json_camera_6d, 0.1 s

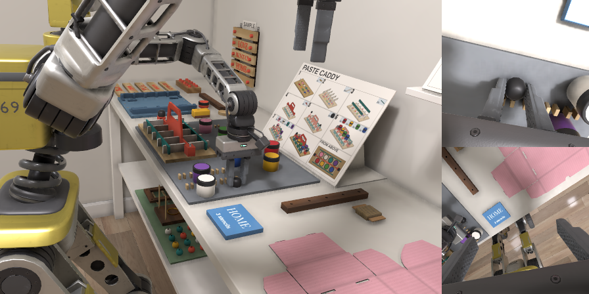R 141 -159 634, -6 93 37, 4 38 -93, 110. L 41 86 1034, -5 93 37, -91 11 -40, 26. Base. Camera 487, 6 -93 -37
{"right": {"position": [0.141, -0.159, 0.634], "rotation": [0.998, 0.039, 0.056, 0.037, 0.375, -0.926], "gripper": 0.110}, "left": {"position": [0.041, 0.086, 1.034], "rotation": [0.409, 0.362, -0.838, -0.911, 0.108, -0.398], "gripper": 0.026}, "base": [0.000, 0.000, 0.000]}

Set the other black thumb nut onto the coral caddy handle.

{"right": {"position": [0.141, -0.159, 0.634], "rotation": [0.998, 0.039, 0.056, 0.037, 0.375, -0.926], "gripper": 0.110}, "left": {"position": [0.041, 0.075, 1.030], "rotation": [0.409, 0.361, -0.838, -0.911, 0.107, -0.398], "gripper": 0.000}, "base": [0.000, 0.000, 0.000]}
